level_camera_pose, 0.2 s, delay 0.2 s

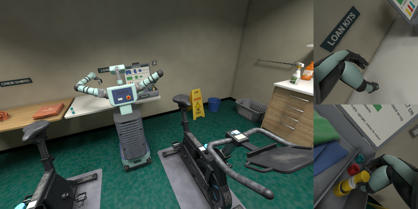R -105 697 1971, -3 99 12, -25 -12 96, 22, tips 12 21 104, 18 56 105, 4 55 105. L -890 549 1895, 2 98 18, -11 18 -98, 50, tips 13 -8 104, 18 -71 105, 3 -70 105. Base. Camera 822, -4 46 89, 100 8 0
R474674743497599512475488596022t500500500i500500500m500500500 L278637724502598518489518402050t500500500i500500500m500500500 B500500500

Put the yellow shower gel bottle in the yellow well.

R474677742497599512476488596008t502518495i499487496m500495498
